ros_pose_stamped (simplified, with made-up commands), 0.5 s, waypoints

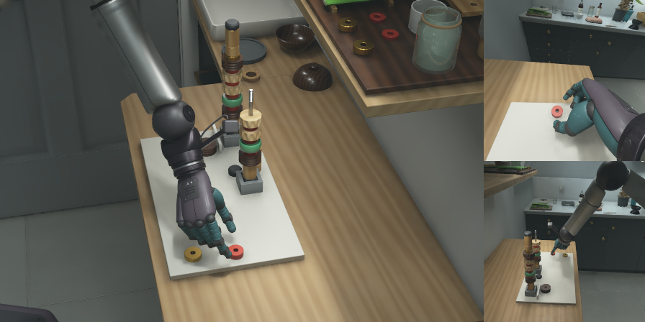R 637 -49 52, 48 2 -88, 4 -100 0, 33, tips 14 14 124, 15 80 126, 6 44 74, -10 40 66, -21 39 59. Base. Camera 815 -1091 1061, -12 78 -62, 99 15 1
pose: {position: {x: 0.6374, y: -0.0492, z: 0.0515}, orientation: {x: -0.968, y: -0.021, z: -0.250, w: 0.006}}
gripper: {position: 0.0329}
thumb: {thumb_x: 0.0144, thumb_y: 0.0137, thumb_z: 0.1243}
index: {index_x: 0.0148, index_y: 0.0795, index_z: 0.1257}
middle: {middle_x: 0.0062, middle_y: 0.0437, middle_z: 0.0741}
ring: {ring_x: -0.0099, ring_y: 0.0399, ring_z: 0.0659}
little: {little_x: -0.0211, little_y: 0.0393, little_z: 0.0593}
base: {forward: 0.0000, left: 0.0000, turn_left: 0.000}

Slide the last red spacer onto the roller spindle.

pose: {position: {x: 0.6475, y: -0.0492, z: 0.0286}, orientation: {x: -0.968, y: -0.021, z: -0.250, w: 0.006}}
gripper: {position: 0.0197}
thumb: {thumb_x: 0.0144, thumb_y: 0.0210, thumb_z: 0.1243}
index: {index_x: 0.0149, index_y: 0.0684, index_z: 0.1257}
middle: {middle_x: 0.0062, middle_y: 0.0439, middle_z: 0.0738}
ring: {ring_x: -0.0099, ring_y: 0.0398, ring_z: 0.0659}
little: {little_x: -0.0216, little_y: 0.0393, little_z: 0.0594}
